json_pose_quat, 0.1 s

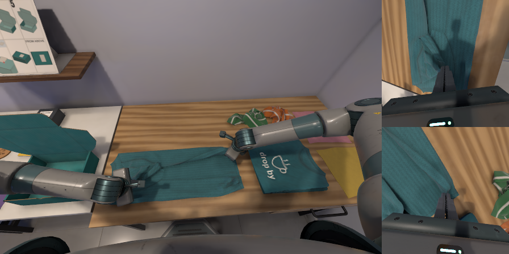R 511 -230 853, 29 0 -96, 73 -65 22, 3. L 367 246 858, 36 0 -93, -91 -23 -35, 2. Base. Head -3 52. Camera 130 -3 1582, 61 -3 -79, -5 -100 0
{"right": {"position": [0.511, -0.230, 0.853], "rotation": [0.061, 0.897, 0.416, 0.135], "gripper": 0.003}, "left": {"position": [0.367, 0.246, 0.858], "rotation": [0.112, -0.772, 0.609, -0.142], "gripper": 0.002}, "base": [0.000, 0.000, 0.000], "head": [-0.050, 0.906]}

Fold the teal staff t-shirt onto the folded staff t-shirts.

{"right": {"position": [0.510, -0.231, 0.852], "rotation": [0.068, 0.895, 0.416, 0.145], "gripper": 0.001}, "left": {"position": [0.365, 0.245, 0.859], "rotation": [0.119, -0.773, 0.604, -0.151], "gripper": 0.000}}
